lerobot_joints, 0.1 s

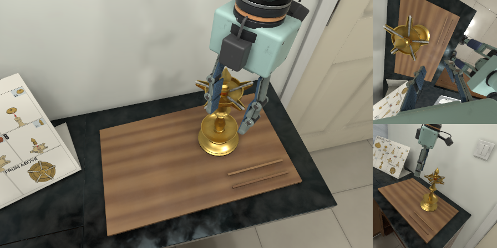R joints 60 34 83 95 -25 83 -105, 457 23 293, -8 13 -99, -75 -66 -2, 59. Torso joints 337. Base. Camera 206 119 657, 55 -4 -83, -14 -99 -5
{"j1.pos": 59.7, "j2.pos": 33.6, "j3.pos": 83.3, "j4.pos": 95.2, "j5.pos": -25.0, "j6.pos": 82.9, "j7.pos": -105.0, "grip.pos": 43, "t1.pos": 337.5, "forward.pos": 0.0, "left.pos": 0.0, "turn_left.pos": 0.0}

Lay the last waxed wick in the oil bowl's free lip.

{"j1.pos": 73.3, "j2.pos": 27.4, "j3.pos": 94.6, "j4.pos": 102.6, "j5.pos": -25.1, "j6.pos": 81.0, "j7.pos": -105.2, "grip.pos": 46, "t1.pos": 337.5, "forward.pos": -0.1, "left.pos": 0.1, "turn_left.pos": 0.0}
